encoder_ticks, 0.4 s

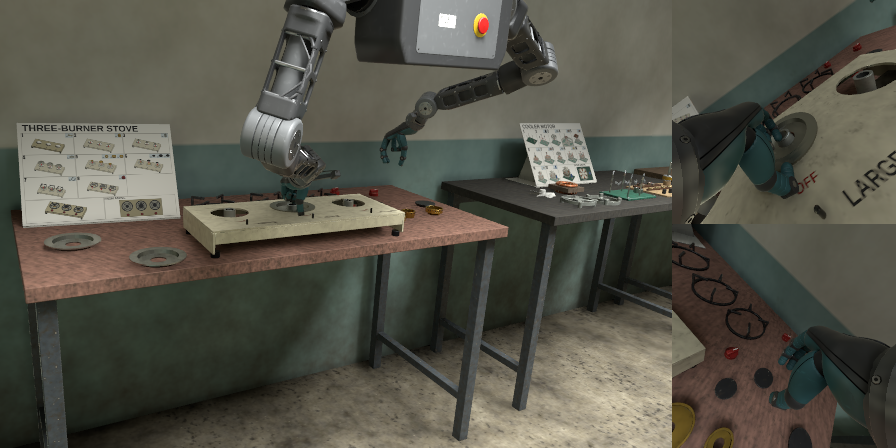R joints 5 70 -35 102 45 -33 27, 480 -402 175, 0 0 -100, 99 17 0, 45, tips 15 17 124, 24 76 126, 6 77 126, -10 40 66. L joints -8 27 -47 103 -29 -36 57, 387 57 78, 24 -13 -96, -92 28 -27, 24, tips 17 -19 106, 17 -71 107, 6 -44 71, -10 -40 64. Torso joints 588. Base. Camera -907 965 490, 74 -61 -27, -62 -78 6
2109,2839,1651,3211,2561,1669,2350,45,15,17,124,24,76,126,6,77,126,-10,40,66,1961,2355,1513,3216,1720,1642,2700,24,17,-19,106,17,-71,107,6,-44,71,-10,-40,64,588,0,0,2048

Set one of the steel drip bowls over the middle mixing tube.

2109,2840,1652,3212,2562,1668,2350,45,15,17,124,24,77,125,6,77,126,-10,41,65,1967,2375,1502,3249,1769,1602,2674,27,18,-15,106,17,-71,107,6,-43,74,-10,-41,66,587,0,0,2048
